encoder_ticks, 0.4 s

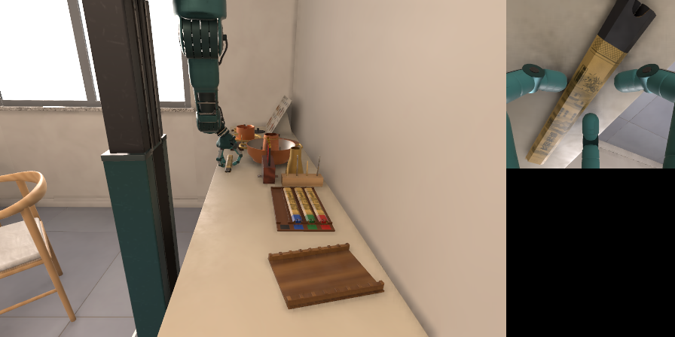R joints -93 36 52 -40 -92 -85, 123 488 9, 0 0 -100, -100 3 0, 51, tips 0 -34 140, 29 17 139, -29 17 140. Torso joints 703. Base. Camera 161 -778 460, 7 93 -35, 100 -7 1
987,2460,2640,1594,1003,1083,51,0,-34,140,29,17,139,-29,17,140,703,0,0,2048

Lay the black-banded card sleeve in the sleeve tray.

987,2463,2615,1595,1021,1098,50,0,-33,138,29,17,138,-29,16,138,703,0,0,2048
